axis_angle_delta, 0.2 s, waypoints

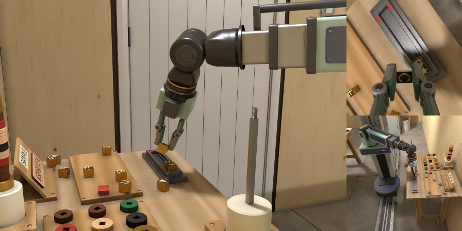R 455 450 868, 37 10 -92, -54 -79 -30, 21. Base. Camera -353 719 1140, 91 -32 -24, -33 -94 0

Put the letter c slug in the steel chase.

position: 2.1 -0.7 -1.9; rotation: -0.53 -0.19 0.83 37.4; gripper: 0.0
base: -0.1 0.0 0.0
